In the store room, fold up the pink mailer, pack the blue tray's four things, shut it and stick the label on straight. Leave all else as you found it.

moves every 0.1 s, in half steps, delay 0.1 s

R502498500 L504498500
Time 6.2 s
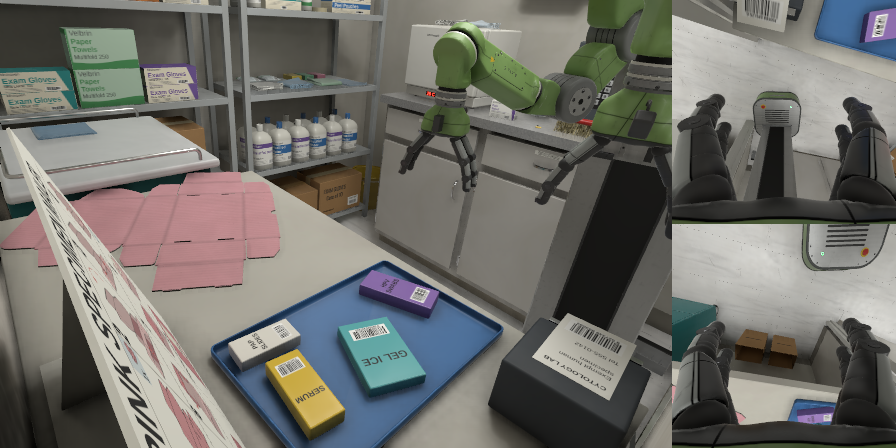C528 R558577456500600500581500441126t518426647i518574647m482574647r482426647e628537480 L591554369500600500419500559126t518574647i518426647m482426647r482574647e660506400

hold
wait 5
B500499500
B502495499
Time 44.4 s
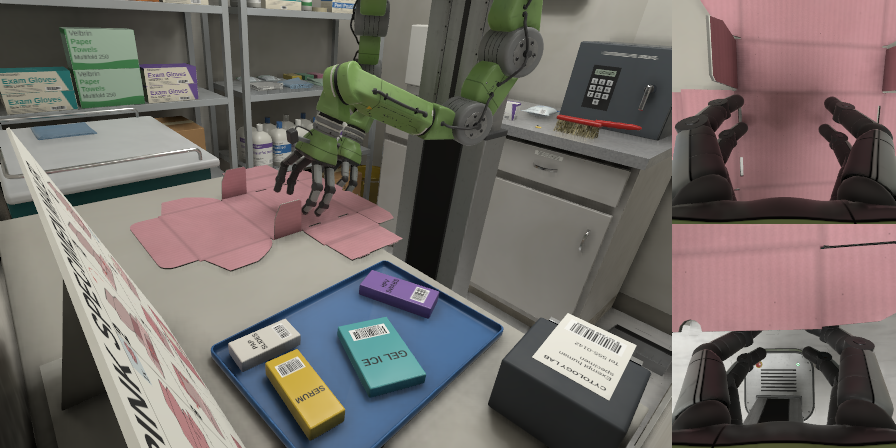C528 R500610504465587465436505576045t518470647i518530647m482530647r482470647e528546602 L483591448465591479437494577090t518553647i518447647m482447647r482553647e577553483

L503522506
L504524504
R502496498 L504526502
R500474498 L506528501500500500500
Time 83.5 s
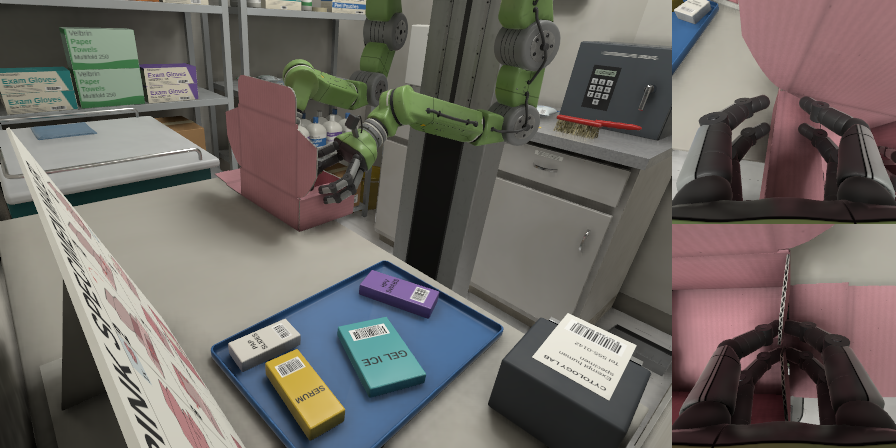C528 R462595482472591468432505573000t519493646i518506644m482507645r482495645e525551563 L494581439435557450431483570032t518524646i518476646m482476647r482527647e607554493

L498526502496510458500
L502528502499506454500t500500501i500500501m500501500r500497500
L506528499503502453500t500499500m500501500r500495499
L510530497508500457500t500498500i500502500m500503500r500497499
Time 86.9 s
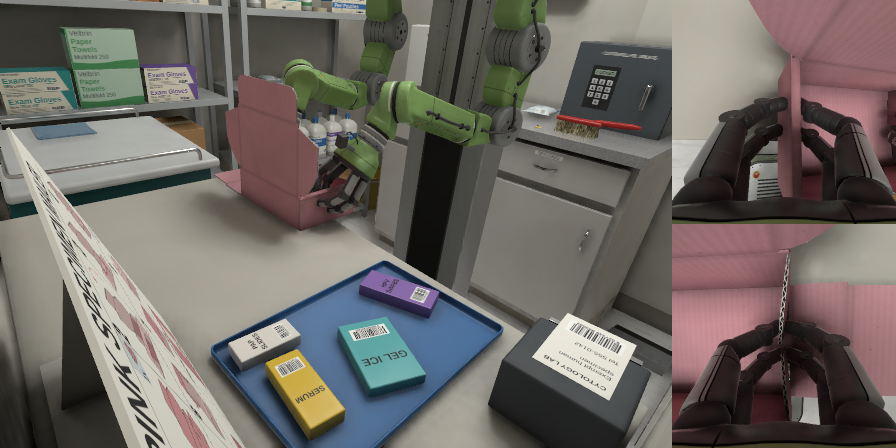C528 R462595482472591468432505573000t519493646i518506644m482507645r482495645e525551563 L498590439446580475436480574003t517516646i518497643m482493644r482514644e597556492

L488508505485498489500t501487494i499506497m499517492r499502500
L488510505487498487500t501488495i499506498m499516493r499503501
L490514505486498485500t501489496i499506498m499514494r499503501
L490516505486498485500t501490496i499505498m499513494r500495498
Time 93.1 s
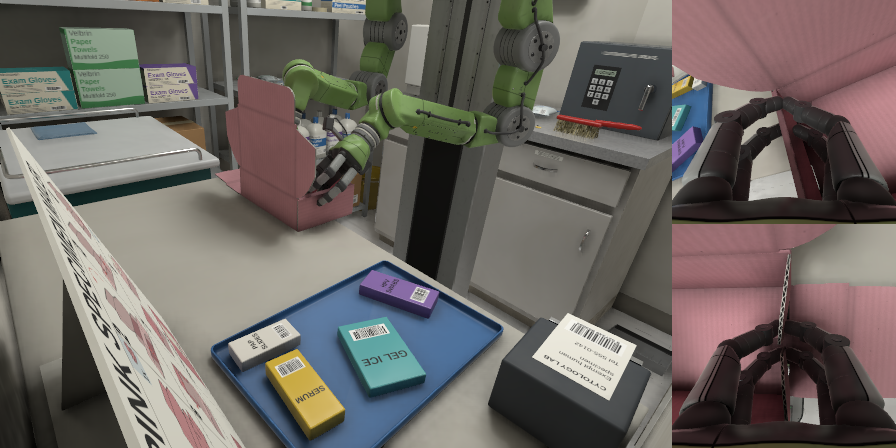C528 R462595482472591468432505573000t519493646i518506644m482507645r482495645e525551563 L493584437439558446461538584000t518505644i518492644m482494645r482519645e604555491

Lt500494497i500508496m500512494r500490497
Lt500484492i500522488m500525486r500476491
Lt500479488i500529482m500532479r500468485
Lt500486492i500520489m500525485r500477490
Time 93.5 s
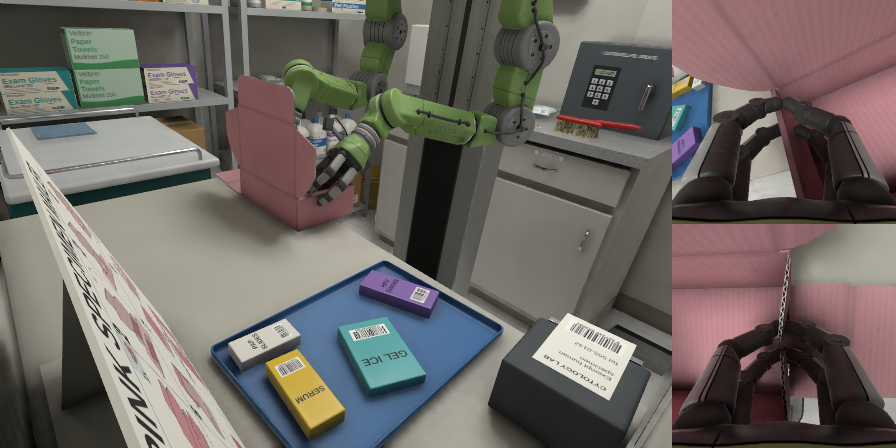C528 R462595482472591468432505573000t519493646i518506644m482507645r482495645e525551563 L492584437439558446462538584000t518504643i518493643m482495645r482519645e604555491

Lt500493496i500511495m500515492r500488496
Lt500501500i500501500m500506498r500498500
Lt500505501i500494502m500499500r500505501
Lr500504501
Lt500502501i500497501m500502499r500501500
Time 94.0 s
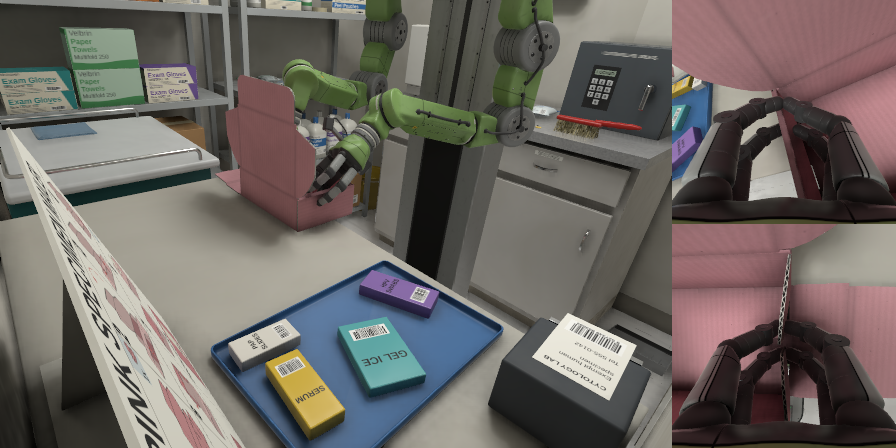C528 R462595482472591468432505573000t519493646i518506644m482507645r482495645e525551563 L493584437439558446462538584000t518506644i518492644m482494645r482519645e604555491

Lt500490496i500513494m500517492r500485495
Lt500481490i500527485m500529482r500471487
Lt500480488i500528483m500531479r500469485
Lt500486492i500520489m500525485r500478490
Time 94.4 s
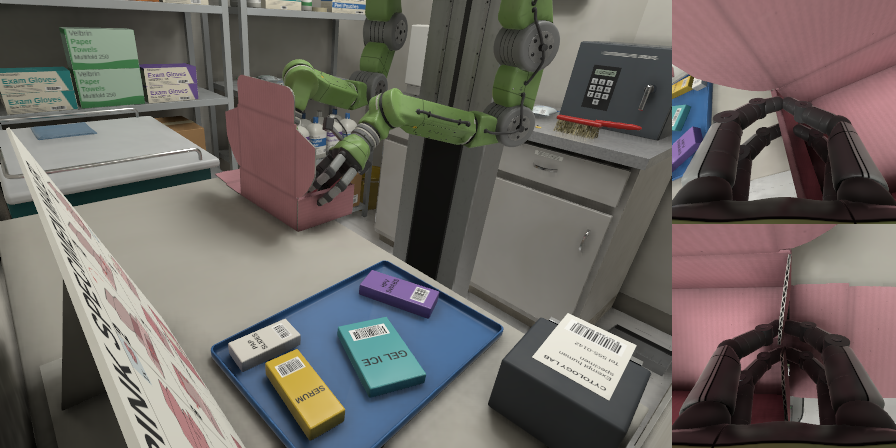C528 R462595482472591468432505573000t519493646i518506644m482507645r482495645e525551563 L492584437439558446462538584000t518504643i518493643m482496645r482518644e604555491

Lt500493496i500511495m500516491r500487495
Lt500500499i500501500m500507497r500497499
Lt500506501i500493502m500499500r500505501
Lt500505501i500493502r500504501
Lt500502501i500496501m500502499r500501500
Lt500490496i500513494m500517492r500485495
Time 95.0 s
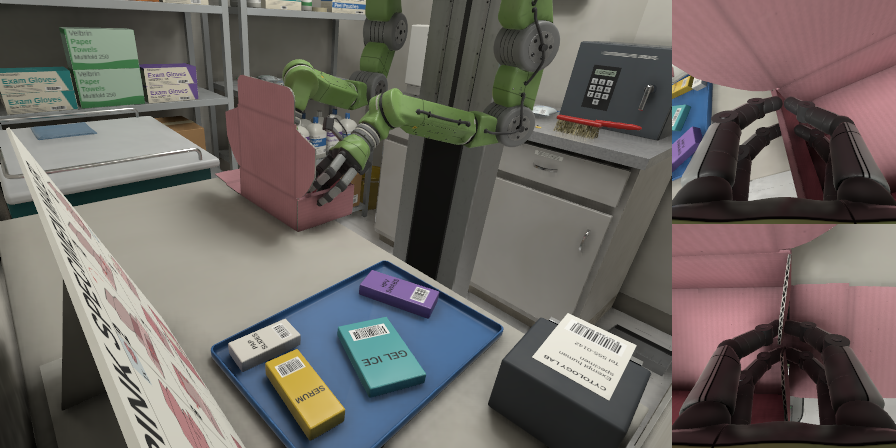C528 R462595482472591468432505573000t519493646i518506644m482507645r482495645e525551563 L492584437439558446462538584004t518508644i518489644m482493645r482522645e604555491

Lt500480490i500527485m500528483r500471488
Lt500480488i500528483m500531479r500469485
Lt500487492i500520489m500525484r500478490
Lt500494496i500510495m500516491r500487495
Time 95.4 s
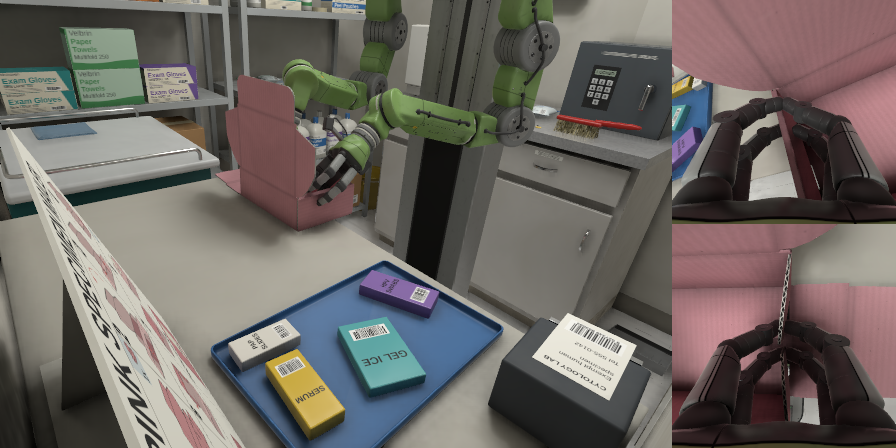C528 R462595482472591468432505573000t519493646i518506644m482507645r482495645e525551563 L492584437439558446461538584000t518504643i518493642m482496644r482518644e604555491

Lt500501500i500501500m500507497r500497499
Lt500506502i500493503m500499500r500505501
Lr500504501
Lt500503501i500496501m500502499r500501500
Lt500490496i500513494m500517492r500485495
Lt500480490i500527485m500528483r500471488
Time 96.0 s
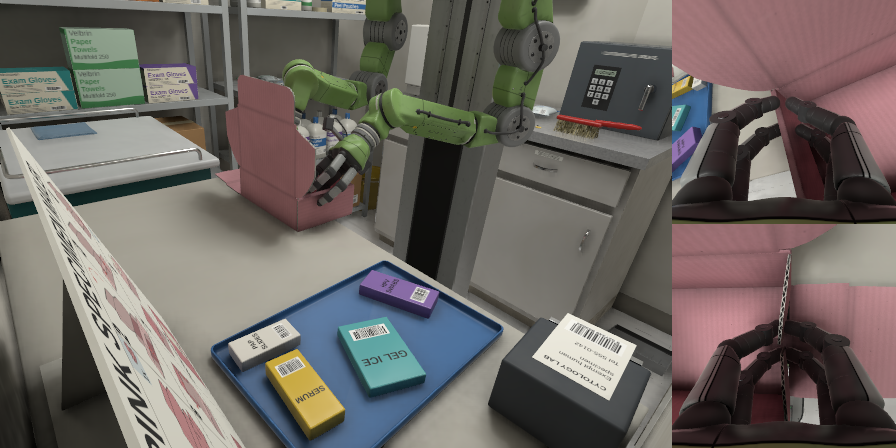C528 R462595482472591468432505573000t519493646i518506644m482507645r482495645e525551563 L492584438439558446462538584006t518509644i518487645m482493645r482522645e604555491

Lt500479488i500528483m500531479r500469485
Lt500487492i500519489m500525484r500478490
Lt500494496i500510495m500516491r500487495
Lt500501500i500501500m500507497r500497499
Lt500506502i500493503m500499500r500505501
Lr500504501
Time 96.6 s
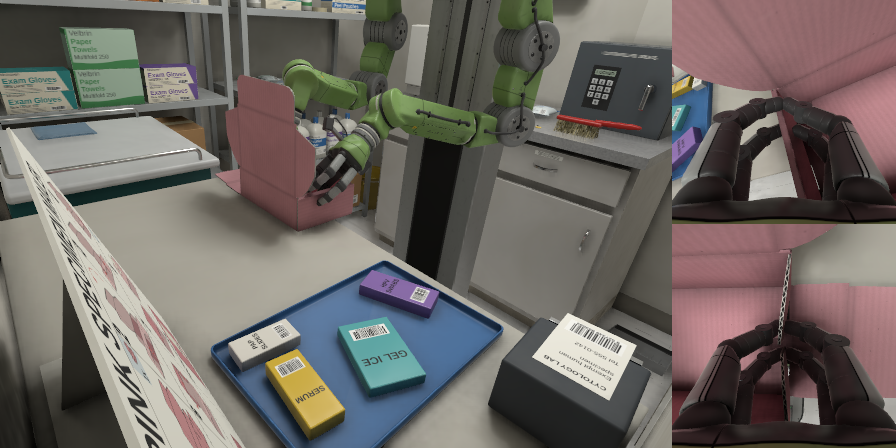C528 R462595482472591468432505573000t519493646i518506644m482507645r482495645e525551563 L492584437439558446461538584000t518504643i518493642m482495644r482518644e604555491

Lt500503501i500496502m500502499r500501501
Lt500491496i500513494m500516492r500485495
Lt500481490i500527485m500528483r500471488
Lt500479488i500529482m500531479r500469485
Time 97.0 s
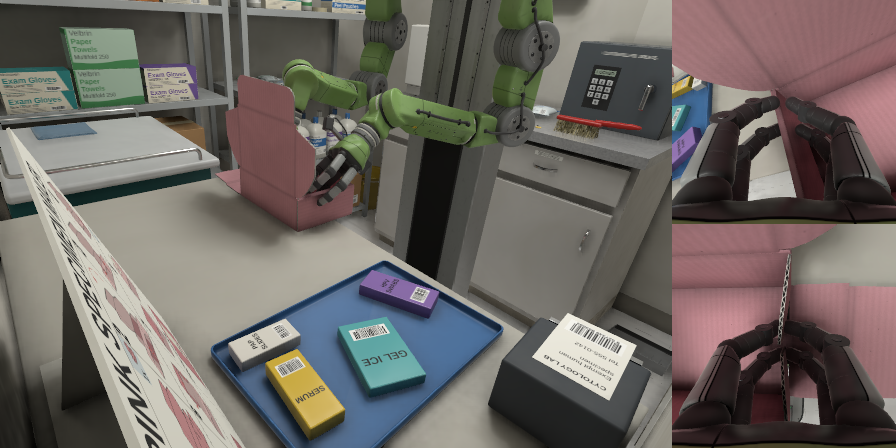C528 R462595482472591468432505573000t519493646i518506644m482507645r482495645e525551563 L492584438439558446462538584002t518507644i518490644m482494645r482521645e604555491

Lt500485492i500521488m500526484r500476489
Lt500493496i500512494m500518490r500485494
Lt500500499i500502499m500509496r500495498
Lt500506502i500493503m500500501r500505501
Li500493503
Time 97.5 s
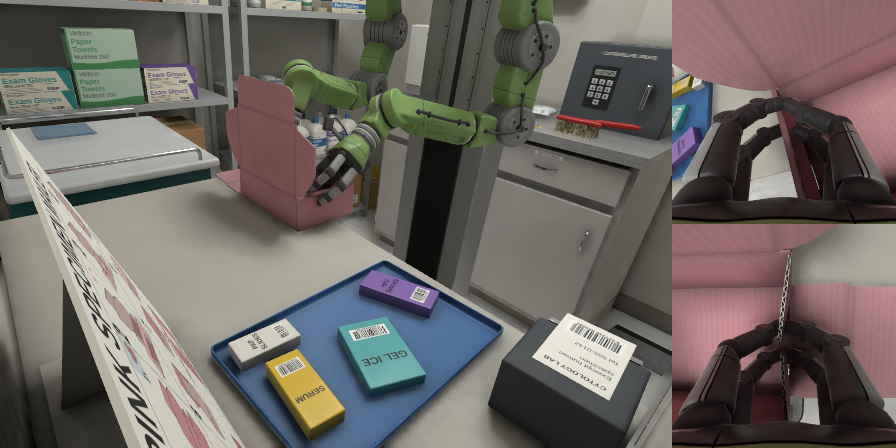C528 R462595482472591468432505573000t519493646i518506644m482507645r482495645e525551563 L492584437439558446461538584000t518505643i518493643m482495645r482518644e604555491

Lt500504502r500503501
Lt500492496i500512494m500515492r500486496
Lt500481490i500526485m500527482r500472488
Lt500479488i500529482m500531479r500468485
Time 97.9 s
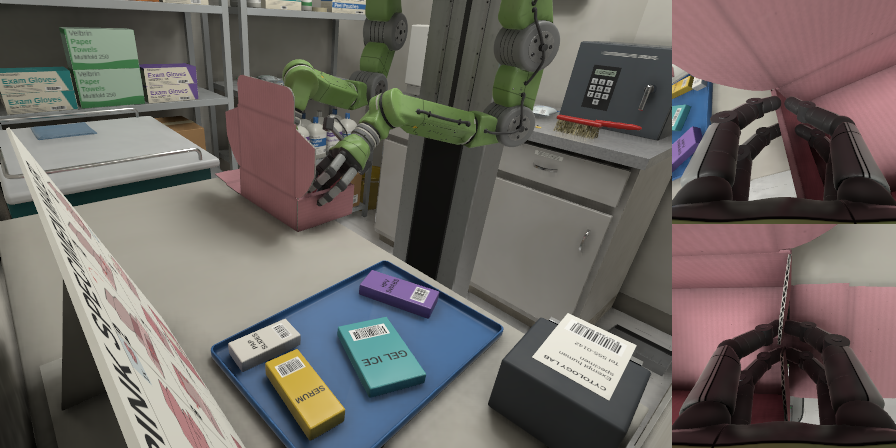C528 R462595482472591468432505574000t519493646i518506644m482507645r482495645e525551563 L493584437439558446462538584000t518505643i518492643m482495645r482520645e604555491

Lt500486493i500520489m500525484r500477490
Lt500493497i500511495m500517491r500486495
Lt500501500i500501500m500508497r500496499
Lt500506502i500493503m500499500r500505501
Lt500506502i500493503r500504501
hold
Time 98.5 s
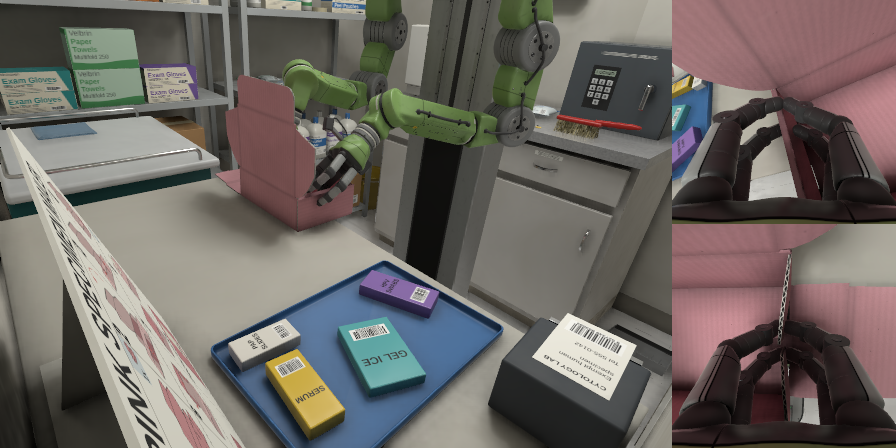C528 R462595482472591468432505574000t519493646i518506644m482507645r482495645e525551563 L493584437439558446462538584000t518506643i518492643m482495645r482519645e604555491

Lt500491496i500512494m500515492r500486495
Lt500481490i500527485m500527483r500472488
Lt500478488i500530482m500531480r500468485
Lt500486492i500520488m500526484r500477489
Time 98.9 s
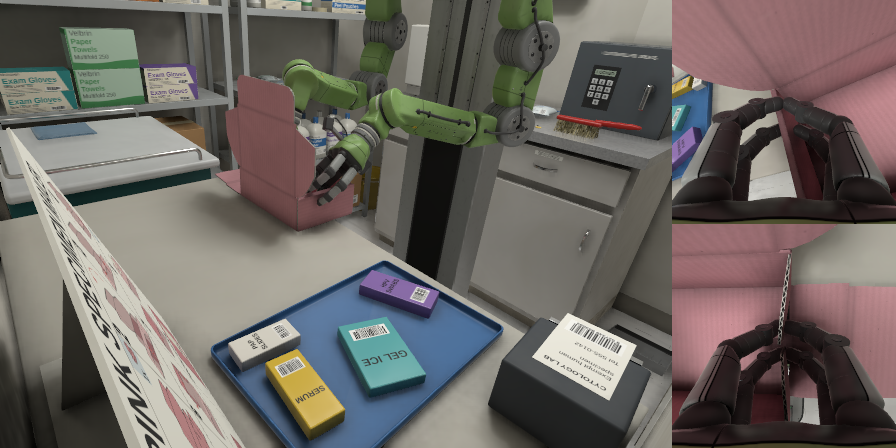C528 R462595482472591468432505574000t519493646i518506644m482507645r482495645e525551563 L492584437439558446462538584000t518504642i518493642m482495644r482518644e604555491

Lt500493496i500511495m500517491r500486495
Lt500501500i500501500m500508497r500496499
Lt500506502i500493503m500500501r500505501
Li500493503r500504501
hold
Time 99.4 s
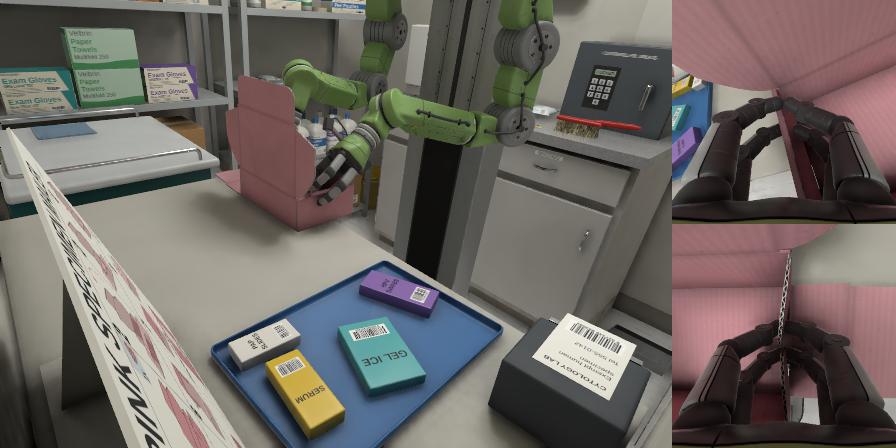C528 R462595482472591468432505573000t519493646i518506644m482507645r482495645e525551563 L492584437439558446462538584001t518507644i518490644m482494645r482520645e604555491

Lt500491496i500512494m500515492r500486495
Lt500481490i500526485m500527483r500473488
Lt500479488i500529482m500531479r500469485
Lt500486493i500520489m500525484r500477490
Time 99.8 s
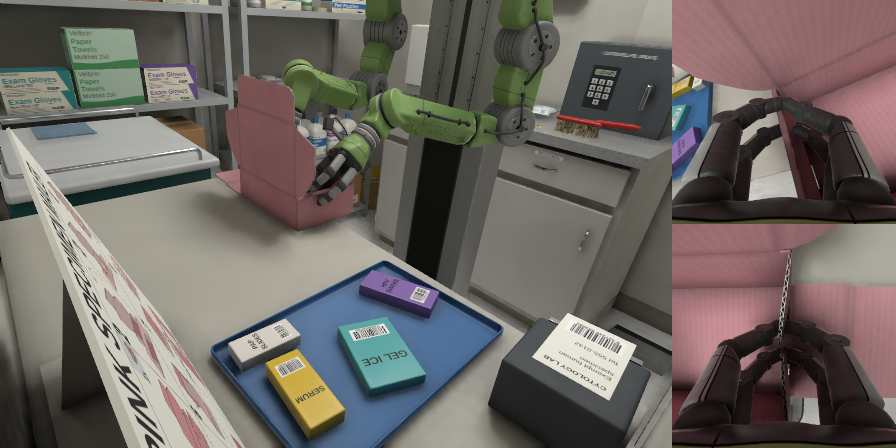C528 R462595482472591468432505574000t519493646i518506644m482507645r482495645e525551563 L492584437439558446462538584000t518503642i518493642m482496644r482518644e604555491

L496506498t500494497i500511495m500517491r500486495
L496512498t500501500i500501500m500507497r500496499
L496516500t500506502i500493503m500499500r500505501
L496522500t500506502r500504502
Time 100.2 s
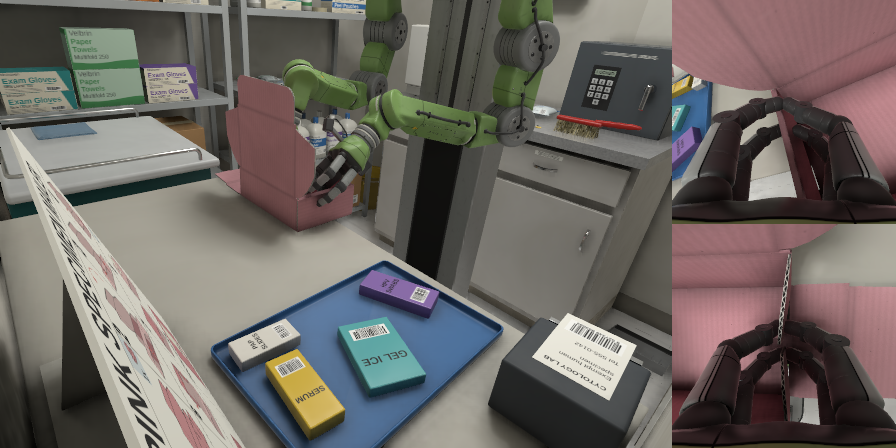C528 R462595482472590468432505574000t519493646i518506644m482507645r482495645e525551563 L492584437439558446461538584000t518505643i518492643m482495645r482518644e604555491

L496526498m500501500
L498530496t500495498i500505498m500511495r500492498
L498534496t500487494i500515494m500521490r500482493
L498538496t500486494i500517493m500523488r500480492
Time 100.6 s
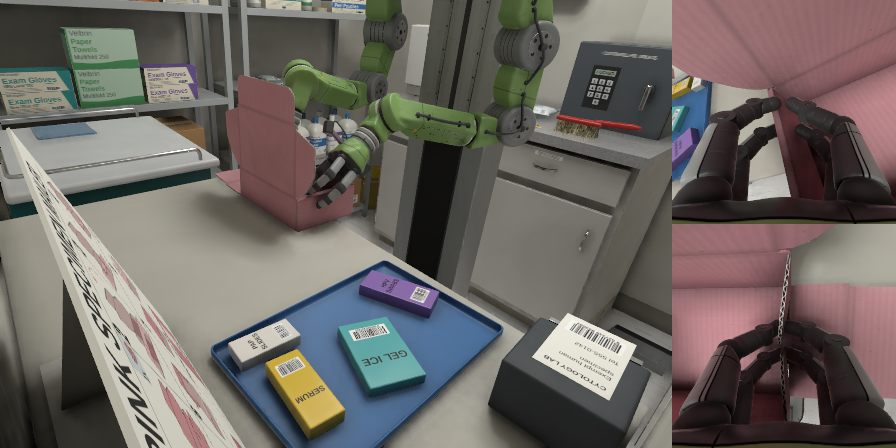C528 R462595482472590468432505574000t519493646i518506644m482507645r482495645e525550563 L492585438438556445461539584001t518507643i518490643m482492645r482520645e604555491

L500540496t500491496m500522489r500483494
L500542496t500498499i500505499m500513494r500493498
L502544496t500505503i500495504m500504500r500504502
Lt500505502
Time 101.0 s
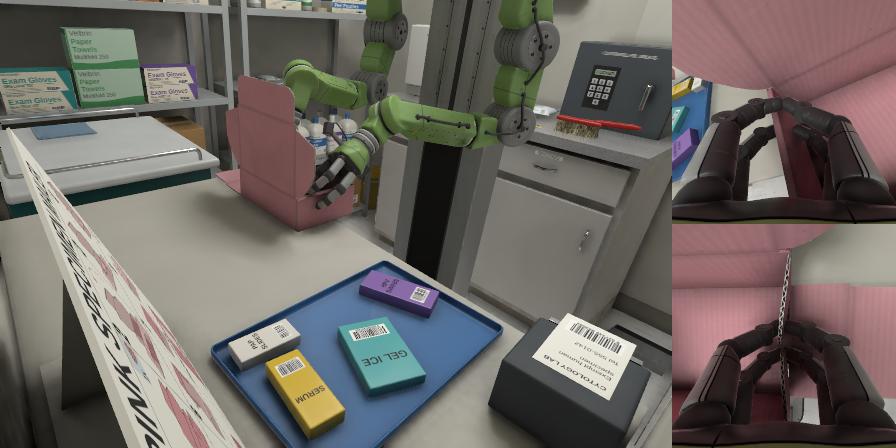C528 R462595482472590468432505574000t519493646i518506644m482507645r482495645e525550562 L492586438438555445461539583000t518504643i518492642m482491645r482518644e604555491

Lm500505499
Lt500496498i500504500m500514494r500493498
Lt500489495i500513496m500522489r500484494
Lt500487494i500515495m500524488r500482493
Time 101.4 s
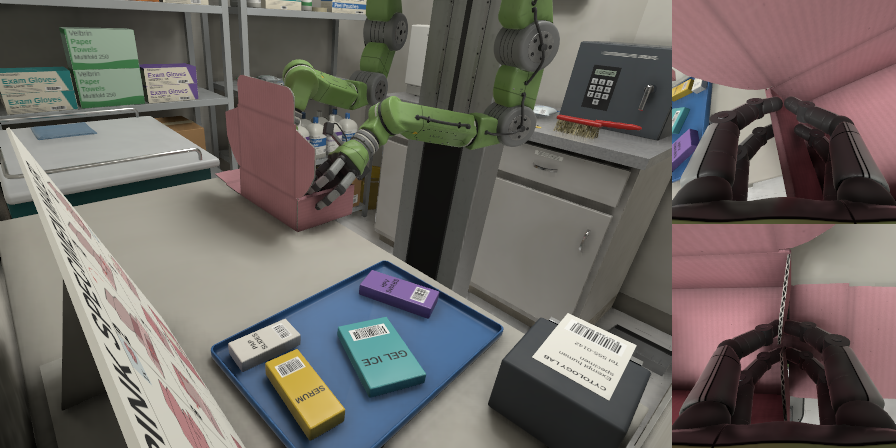C528 R462595482472590468432505574000t519493646i518506644m482507645r482495645e525551562 L492586438437555444461540583000t518506644i518491642m482490646r482519645e604555491

Lt500491496r500485494
Lt500499500i500504501m500513495r500495499
Lt500505502i500496504m500504499r500504501
hold
hold
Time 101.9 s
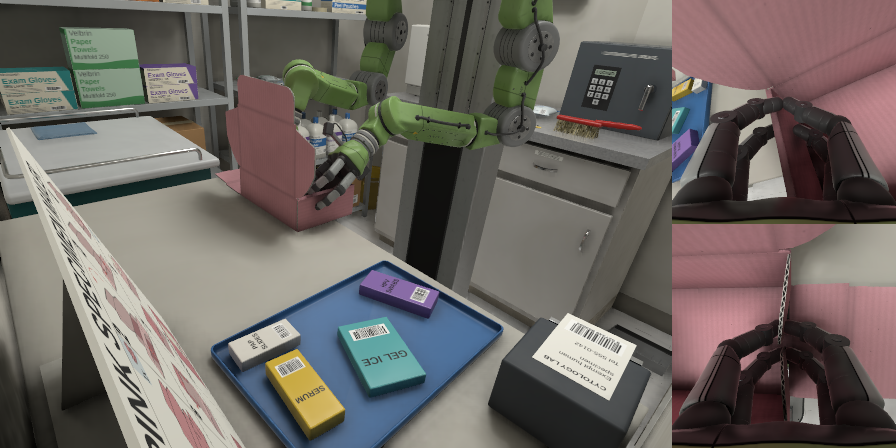C528 R462595482472590468432505574000t519493646i518506644m482507645r482494645e525551562 L492586438437555444461540583000t518506644i518491642m482490646r482520645e604555491

Lt500496498i500504501m500514495r500494498
Lt500489495i500513497m500522490r500484495
Lt500488494i500515495m500524488r500482493
Lt500493497i500511498m500519491r500489496
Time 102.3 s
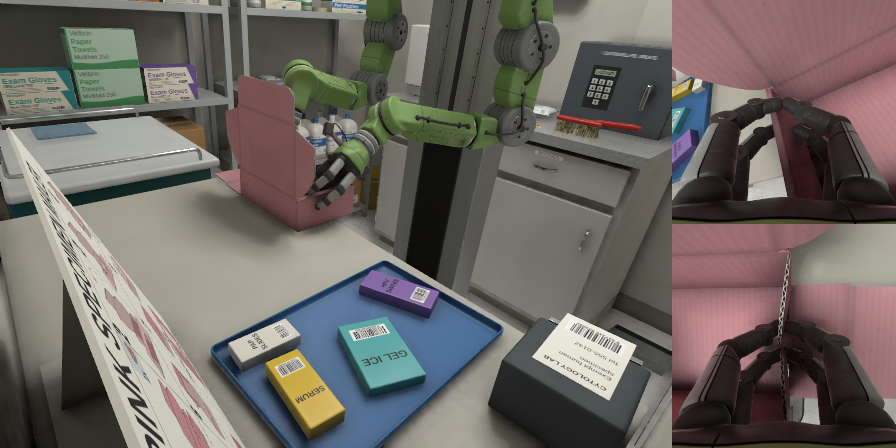C528 R462595482472590468432505574000t519493646i518506644m482507645r482495645e525551562 L492586438437555444461540583000t518503643i518492641m482491646r482519645e604555491

Lt500501501i500501502m500509497r500499500
Lt500504502i500496504m500504499r500504501
hold
Lt500501500i500498503m500507497r500501500
Lt500494497i500507499m500516493r500491497
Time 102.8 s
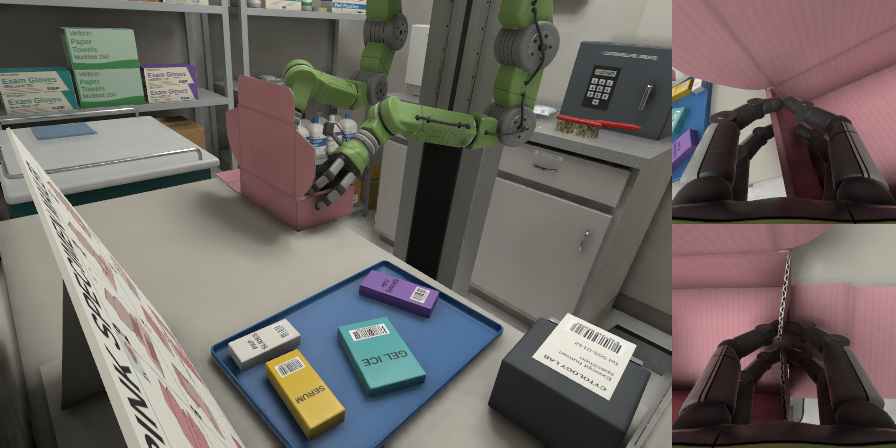C528 R462595482472590468432505574000t519493646i518506644m482507645r482494645e525551562 L492586438437555444461540583000t518507645i518491642m482489647r482521645e604555491

Lt500488494i500515495m500524488r500482493
hold
Lt500495498i500508499m500516493r500492498
L502542496t500503501i500498503m500506498r500502501
Lt500504502i500496504m500504499r500504501
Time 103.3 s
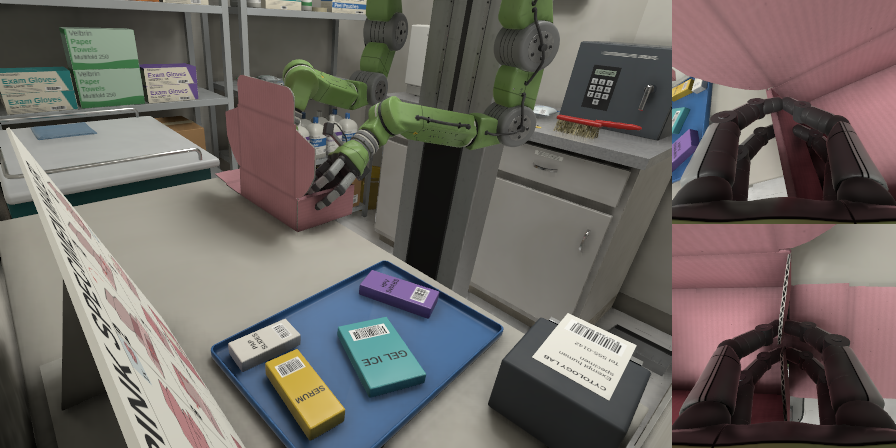C528 R462595482472590468432505574000t519493646i518506644m482507645r482495645e525551562 L492586438437555444461540583000t518503643i518492641m482491646r482519644e604555491

Lr500503501
Lt500501500i500499503m500507497r500501500
Lt500493497i500507500m500516493r500490497
Lt500487493i500515495m500524487r500482493
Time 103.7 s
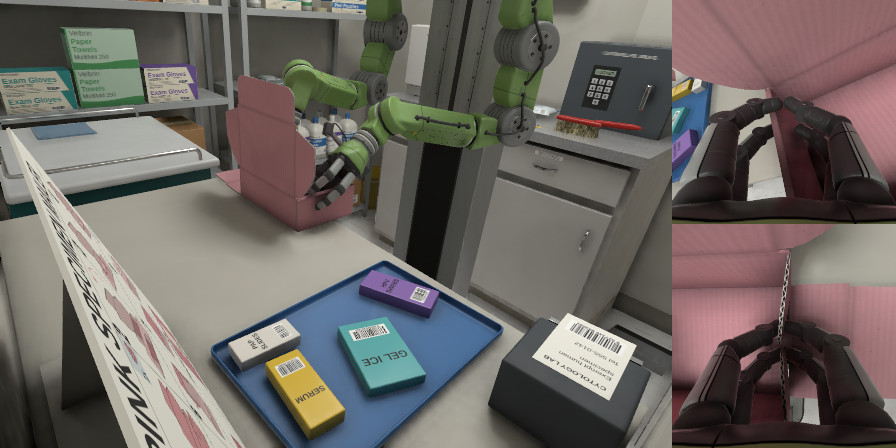C528 R462595482472590468432505574000t519493646i518506644m482507645r482495645e525551562 L492586438437555444461540583000t518507645i518491642m482489646r482521645e604555491

Lm500524488
Lt500496498i500508499m500516493r500492497
Lt500503501i500498504m500506498r500503501
Lt500504502i500496504m500504499r500504501
Lt500503501
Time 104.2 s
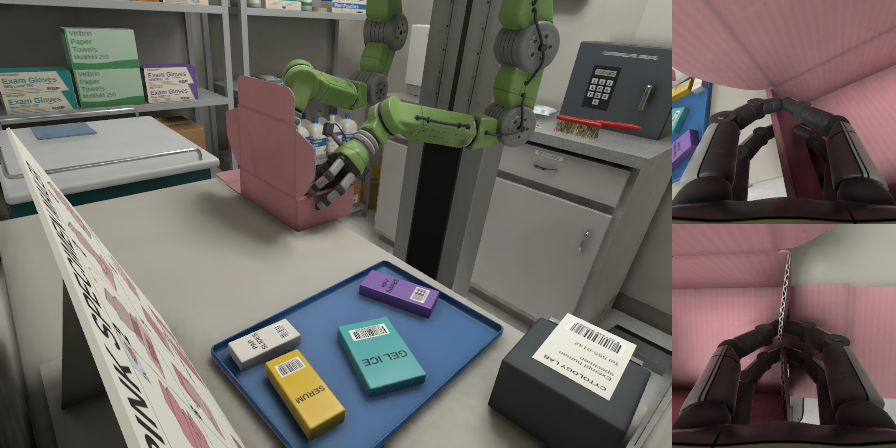C528 R462595482472590468432505574000t519493646i518506644m482507645r482495645e525551562 L492586438437555444461540583000t518504644i518492641m482490646r482519644e604555491

Lt500501500i500498503m500508497r500500501
Lt500493497i500507499m500517493r500490497
Lt500487494i500515495m500524488r500482493
Lm500524488
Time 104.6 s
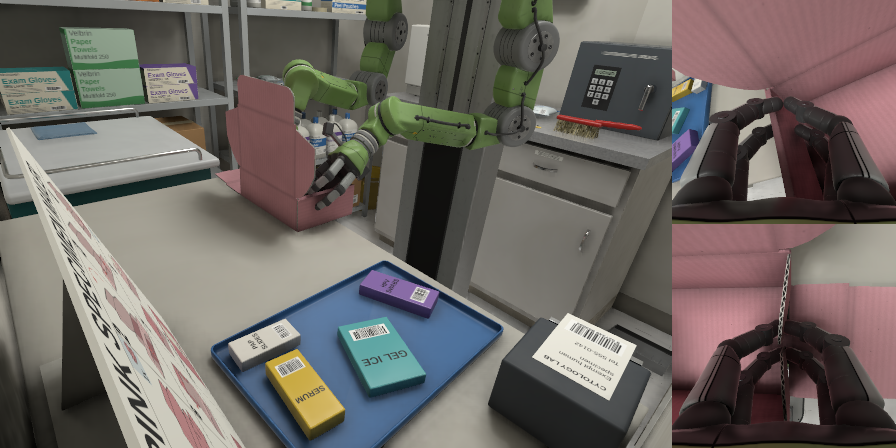C528 R462595482472590468432505574000t519493646i518506644m482507645r482495645e525551562 L491586438437555444461540583000t518506644i518491641m482489646r482520645e604555491

Lt500496498i500508500m500516493r500492498
L504538496t500504501i500498504m500506498r500503501
L504534496t500505501i500496504m500505498r500504501
L501530494t500503501m500505498
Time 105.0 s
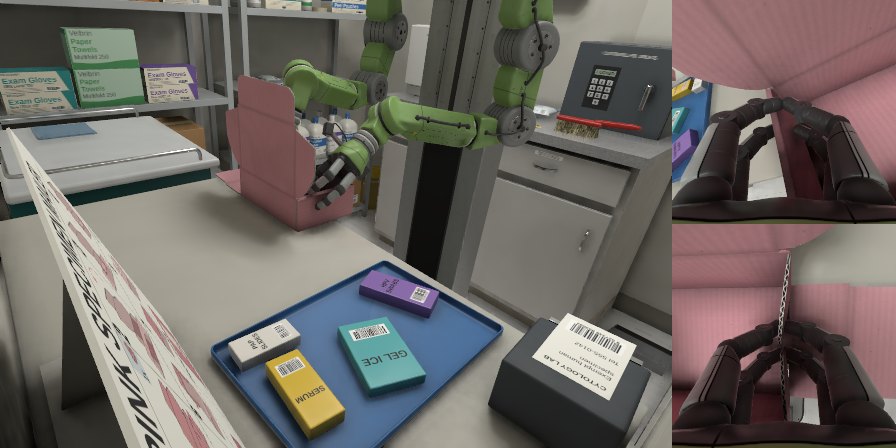C528 R462595482472590468432505574000t519493646i518506644m482507645r482495645e525551562 L492586438437555444461540583000t518505644i518492642m482490646r482520645e604555491

L501526494t500496499i500503501m500513495r500495499
L501522494t500486493i500516494m500526486r500480492
L502518496t500479487i500526486m500535477r500469485
L502516496t500484490i500521489m500530481r500475488
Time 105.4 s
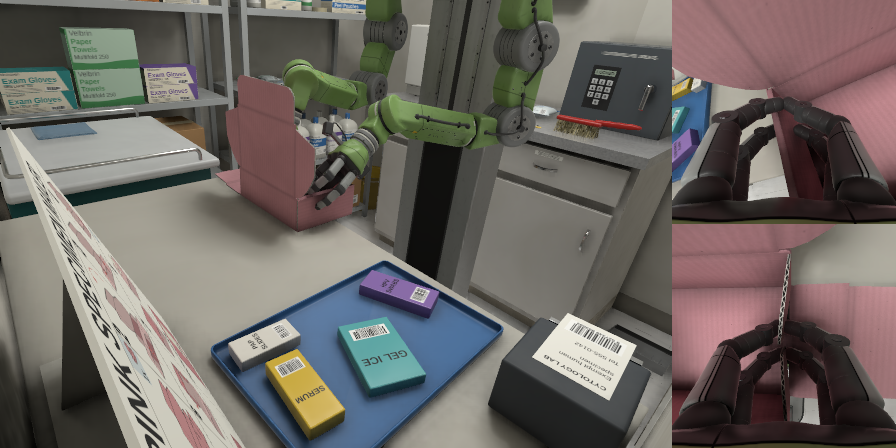C528 R462595482472590468432505574000t519493646i518506644m482507645r482495645e525551562 L492586438438556445461539583000t518504644i518493641m482492646r482519645e604555491

L502512498t500492495i500511496m500520489r500485494
L502508500t500499499i500501501m500510495r500495498
L500506500t500504501i500493504m500502499r500504501
L500506498t500504501i500492504
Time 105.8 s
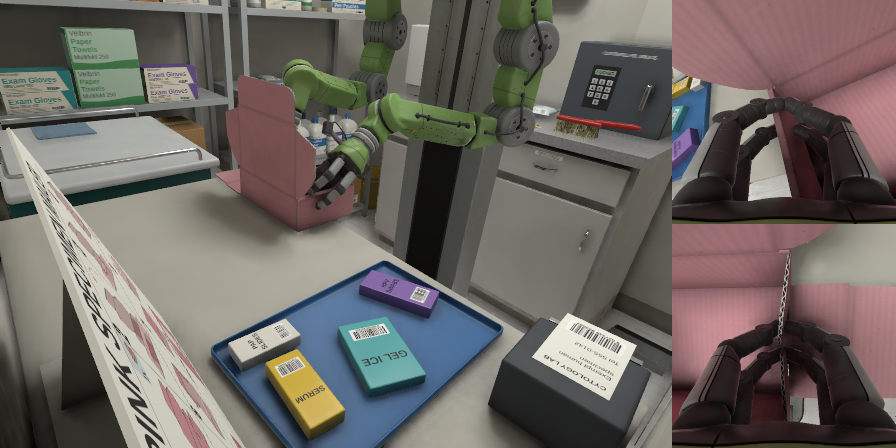C528 R462595482472591468432505574000t519493646i518506644m482507645r482495645e525551563 L492585437439557445462539584000t518506644i518494641m482493646r482519645e604555491

L500506498
Lt500496498i500500501m500511495r500493498
Lt500485493i500513494m500524487r500478492
Lt500478487i500524485m500534477r500467484
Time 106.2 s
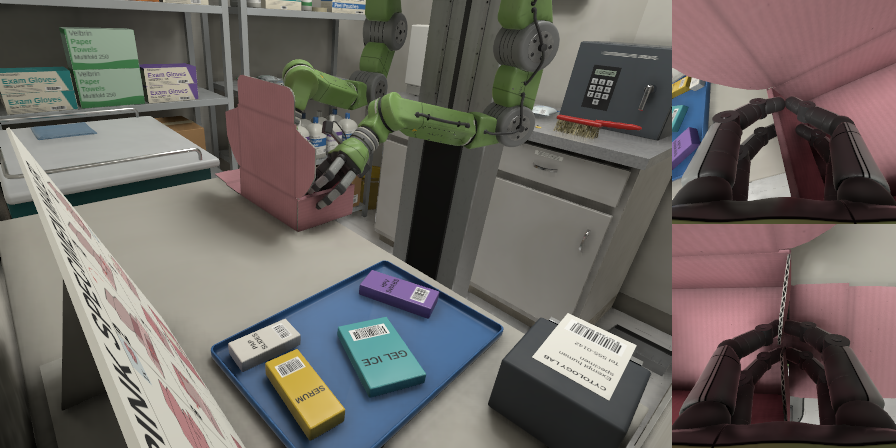C528 R462595482472591468432505574000t519493646i518506644m482507645r482495645e525551563 L492585438439558446462539584000t518507644i518494642m482492646r482522645e604555491

Lt500484491i500519490m500529482r500475489
Lt500491495i500509496m500519489r500488495
Lt500498499i500499501m500509495r500498499
Lt500504502i500491505m500501500r500506502
Lt500504501i500491504m500502499
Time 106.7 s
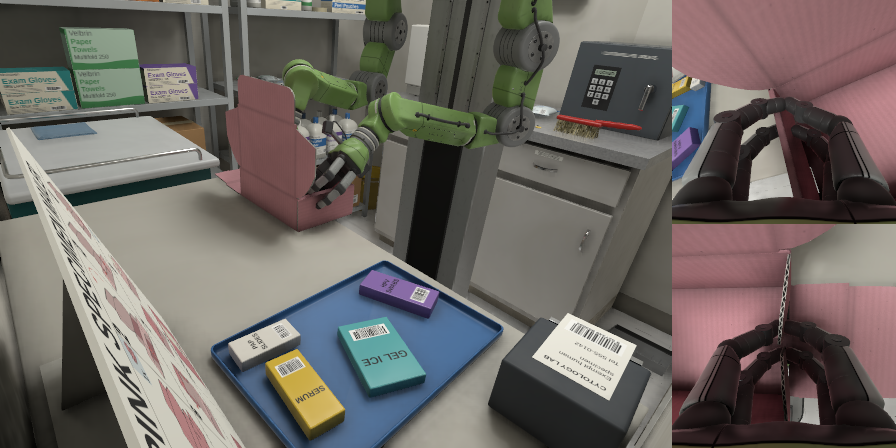C528 R462595482472591468432505573000t519493646i518506644m482507645r482495645e525551563 L492585437439558446462538584000t518506644i518495641m482494645r482517644e604555491

Li500491504
Lt500496498i500498501m500509496r500495499
Lt500486493i500512494m500523487r500480492
Lt500478487i500524485m500534477r500468484
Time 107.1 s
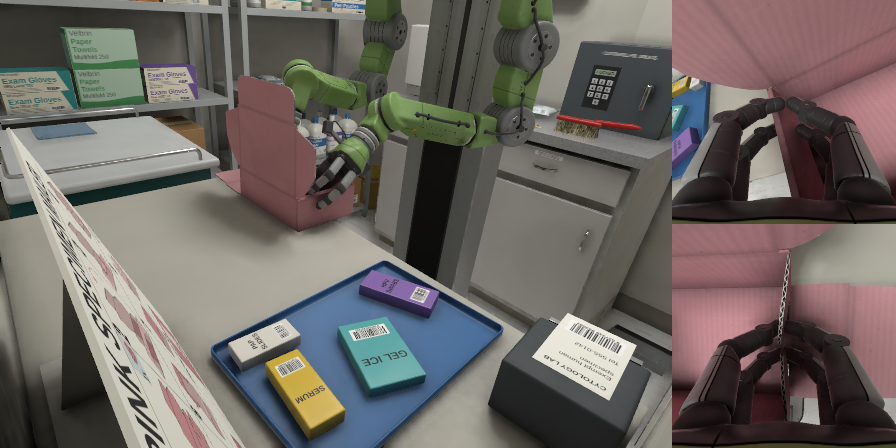C528 R462595482472590468432505573000t519493646i518506644m482507645r482495645e525551563 L492585438439558446462539584000t518509645i518493642m482491646r482522646e604555491

Lt500483490i500520488m500530481r500474487
Lt500491495i500510496m500520489r500487495
Lt500498499i500500501m500510495r500496499
Lt500504502i500491505m500501500r500506502
Li500491504
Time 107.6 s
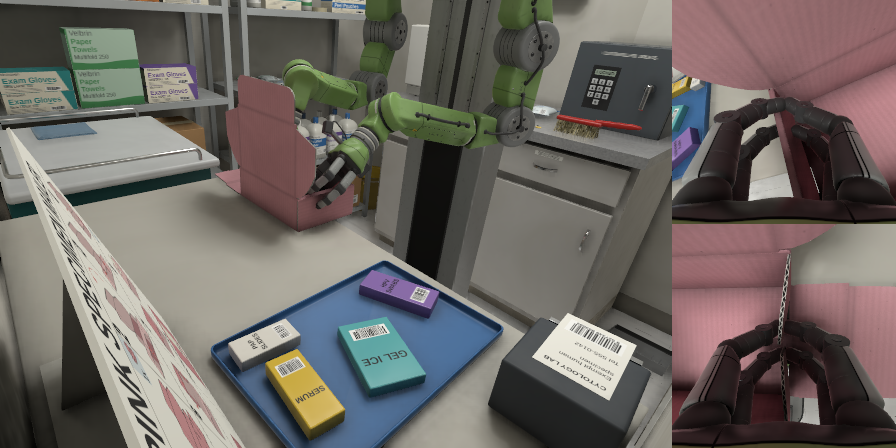C528 R462595482472591468432505573000t519493646i518506644m482507645r482495645e525551563 L492585437439558446462539584000t518506643i518495641m482494645r482517644e604555491

Lt500503501i500491504
Lt500497499i500497501m500508496r500497499
Lt500487493i500511494m500521488r500481493
Lt500478488i500522487m500533479r500469486
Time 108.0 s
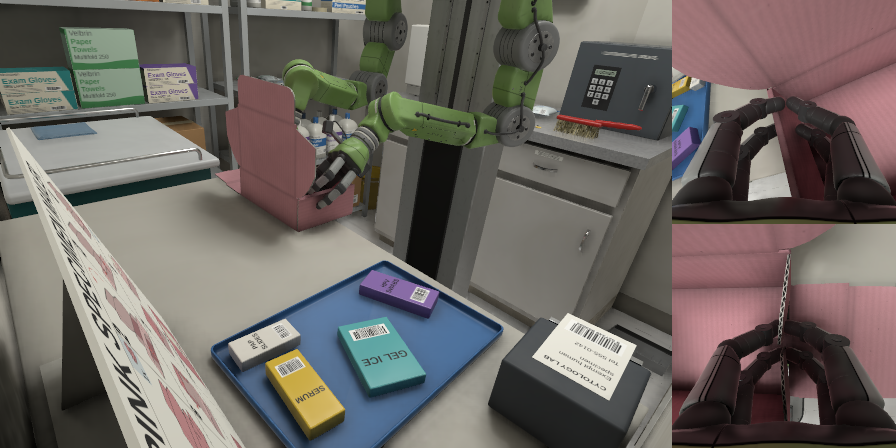C528 R462595482472590468432505573000t519493646i518506644m482507645r482495645e525551563 L492585438439558446462539584000t518509645i518493642m482491646r482522646e604555491

Lt500482490i500520488m500530481r500472487
Lt500490494i500511495m500521488r500486494
Lt500497499i500501501m500511495r500495499
Lt500504502i500491505m500501500r500506502
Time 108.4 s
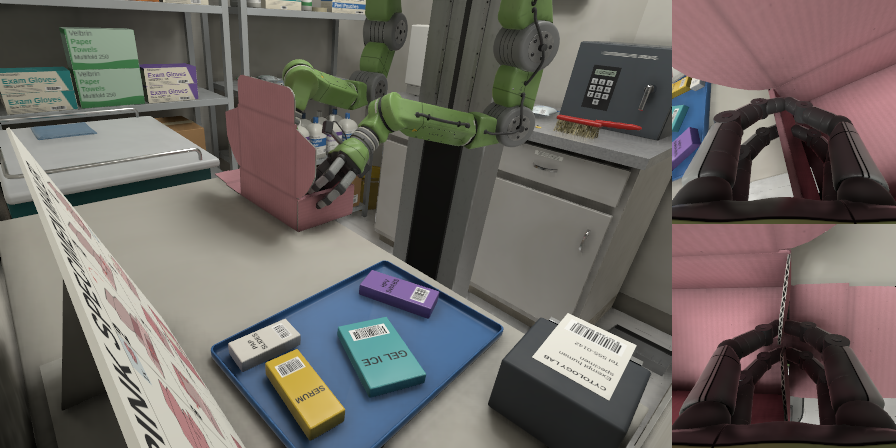C528 R462595482472591468432505573000t519493646i518506644m482507645r482495645e525551563 L492585437439558446462539584000t518505643i518495641m482494645r482516644e604555491

Lt500504501
Li500491504
Lt500497499i500497502m500508497r500497499
Lt500487494i500511494m500521488r500481493
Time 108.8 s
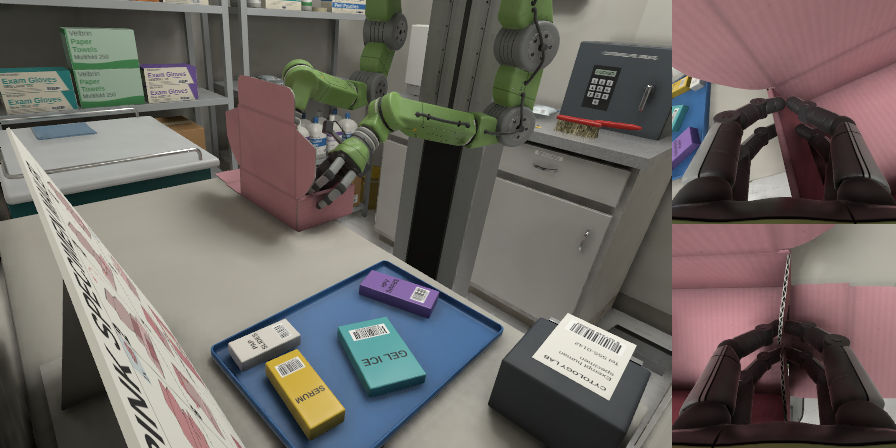C528 R462595482472590468432505573000t519493646i518506644m482507645r482495645e525551563 L492585438439558446462539584000t518509645i518493642m482491646r482522646e604555491

Lt500478488i500522486m500533479r500469485
Lt500482489i500520487m500530480r500472487
Lt500490494i500511494m500521488r500486494
Lt500497498i500501500m500511495r500495499
Lt500504502i500491505m500501500r500506502
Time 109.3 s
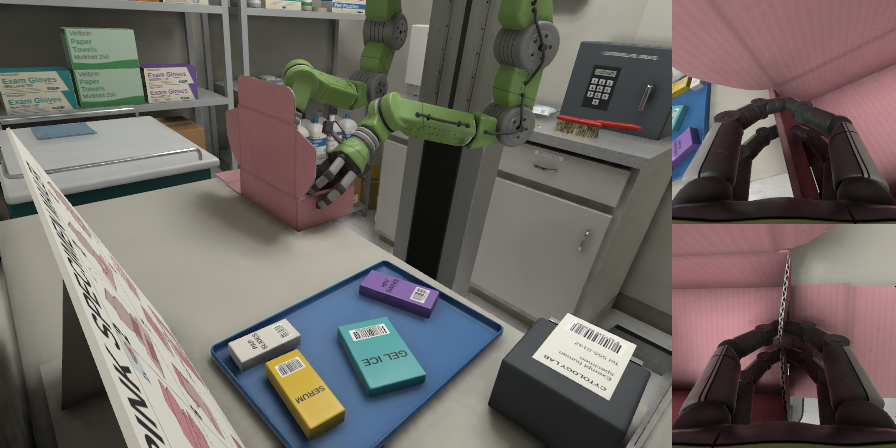C528 R462595482472591468432505573000t519493646i518506644m482507645r482495645e525551563 L492585437439558446462538584000t518505643i518495641m482494645r482516644e604555491

Lt500504501i500490504
Lt500503501
Lt500497499i500497502m500508497r500497499
L498510496t500487494i500511495m500521489r500481493
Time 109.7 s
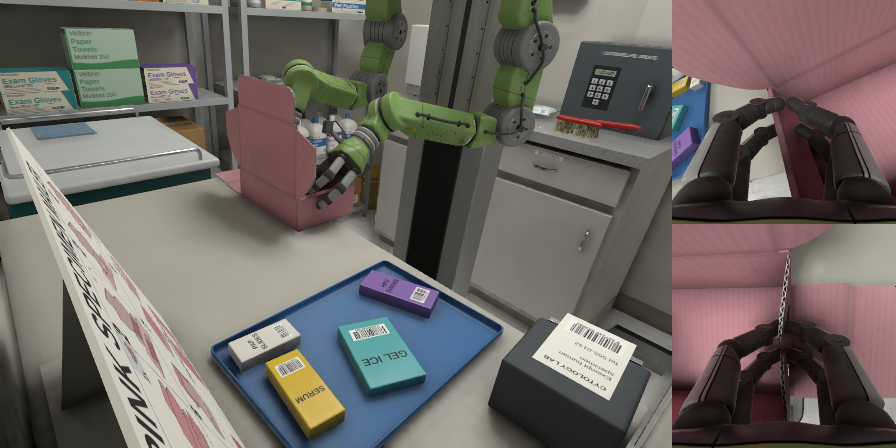C528 R462595482472590468432505573000t519493646i518506644m482507645r482495645e525551563 L492585438439558446462539584001t518510645i518493642m482491646r482522646e604555491

L498514496t500478488i500523487m500533479r500469486
L498518496t500482489i500521487m500531480r500472487
L500524498t500490494i500511494m500521488r500486494
L500528498t500497499i500501500m500511495r500496499
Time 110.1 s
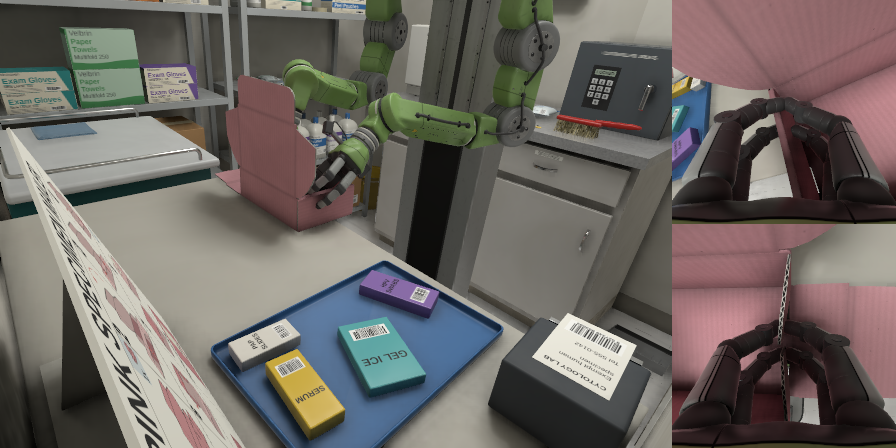C528 R462595482472590468432505573000t519493646i518506644m482507645r482495645e525550563 L492585437439557445461539584000t518505643i518495641m482494645r482516644e604555491

L500532498t500505502i500492504m500502499r500506502
L500534498i500491505m500502500
L500538496i500492504m500503499
L501540494t500493496i500504499m500515493r500491497
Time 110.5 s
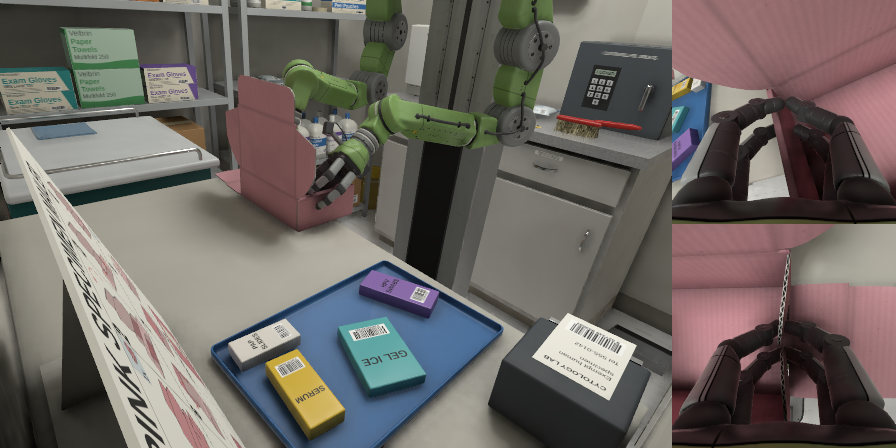C528 R462595482472590468432505573000t519493646i518506644m482507645r482495645e525550562 L492586438438556445461539583001t518509645i518492642m482490646r482520645e604555491

L501540494t500483491i500518492m500529484r500477490
L501540494t500478487i500525486m500535477r500470485
Lt500485491i500521490m500531481r500478489
Lt500492496i500512496m500522488r500488495
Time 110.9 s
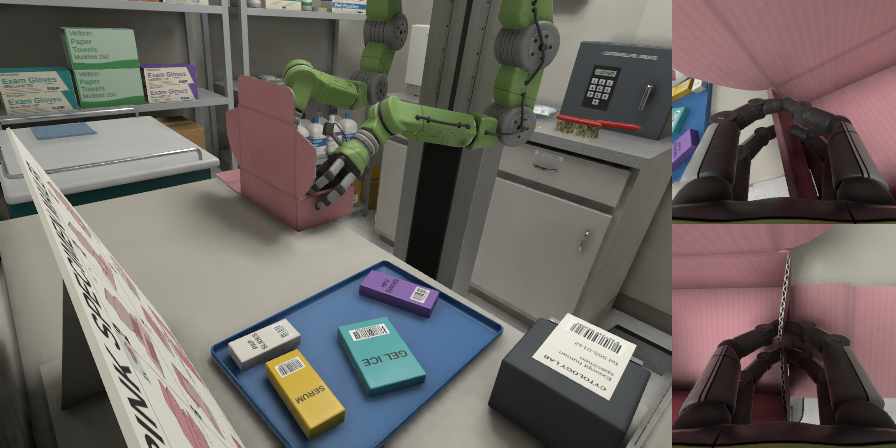C528 R462595482472590468432505573000t519493646i518506644m482507645r482495645e525551562 L492586438438555444461540583000t518503642i518493640m482493645r482515643e604555491

Lt500499500i500503502m500513495r500497500
Lt500506502i500493505m500503499r500507502
Lt500506502i500493505m500503499r500507502
Lm500504499
Lt500493496i500507499m500518492r500491496
Lt500482491i500520492m500530483r500476490
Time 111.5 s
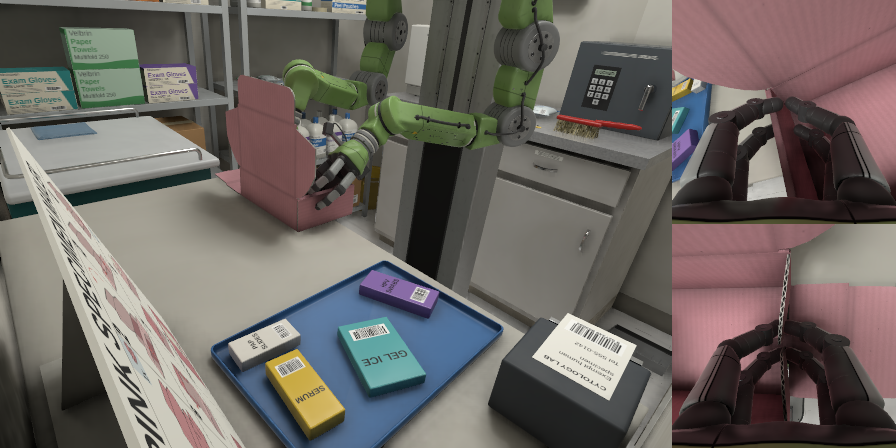C528 R462595482472590468432505573000t519493646i518506644m482507645r482494645e525551562 L492586438438555445461540583002t518509645i518491641m482489646r482521645e604555491

Lt500479488i500526487m500536478r500471486
L502540496t500486493i500520491m500530482r500480491
Lt500494497i500511498m500520490r500490497
Lt500501500i500501502m500511495r500499500
Lt500506503i500493506m500503500r500508503
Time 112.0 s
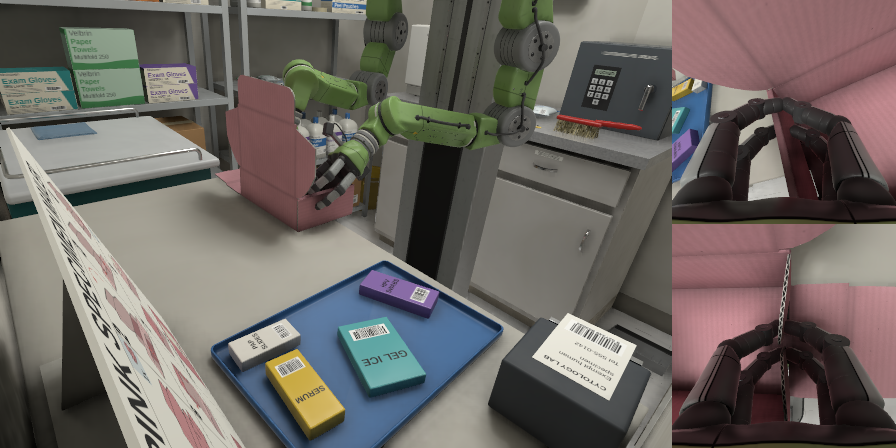C528 R462595482472590468432505573000t519493646i518506644m482507645r482495645e525551562 L492586438438555444461540583000t518503642i518493640m482492645r482514643e604555491

Lt500506502i500493505
Lm500504499
Lt500494497i500504500m500515493r500492497
Lt500483491i500517493m500528484r500477490
